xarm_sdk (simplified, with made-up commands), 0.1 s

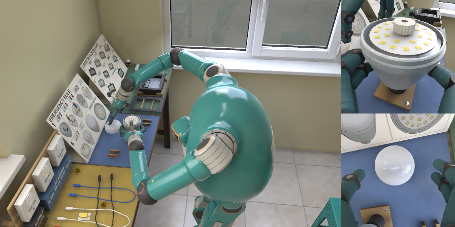R 566 -315 81, 41 -2 -91, -13 -99 -3, 105, tips 0 -62 146, 12 61 146, -12 61 147. L 451 -230 84, 33 -91 -27, -94 -35 0, 70, tips 0 47 145, 12 -41 146, -12 -38 146. Base. Camera 25 1084 1244, 13 -77 -62, -99 -15 -2
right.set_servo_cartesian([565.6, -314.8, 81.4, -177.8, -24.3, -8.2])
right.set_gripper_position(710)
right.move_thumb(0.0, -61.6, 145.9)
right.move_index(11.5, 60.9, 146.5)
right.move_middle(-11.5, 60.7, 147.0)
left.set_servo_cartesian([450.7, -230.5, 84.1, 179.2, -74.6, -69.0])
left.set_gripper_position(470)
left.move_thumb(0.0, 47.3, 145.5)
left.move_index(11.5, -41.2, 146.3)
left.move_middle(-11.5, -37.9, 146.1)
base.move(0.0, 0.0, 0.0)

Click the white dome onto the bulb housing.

right.set_servo_cartesian([571.4, -308.9, 74.1, -179.3, -24.1, -4.8])
right.set_gripper_position(711)
right.move_thumb(0.0, -62.4, 145.6)
right.move_index(11.5, 61.3, 146.3)
right.move_middle(-11.5, 60.8, 146.5)
left.set_servo_cartesian([450.2, -230.4, 84.3, 179.2, -74.6, -69.1])
left.set_gripper_position(370)
left.move_thumb(0.0, 30.1, 143.8)
left.move_index(11.5, -24.3, 143.8)
left.move_middle(-11.5, -25.6, 144.5)
